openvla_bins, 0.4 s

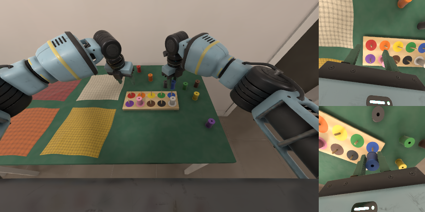R 68 -117 577, 0 61 79, 78 -50 38, 31. L -170 -127 556, 3 40 92, 99 12 -9, 61. Base. Head 0 52. Camera 480, 0 -62 -79

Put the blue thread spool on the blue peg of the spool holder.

128 134 139 128 128 128 64 128 128 128 128 128 128 141 128 128 128 128 128
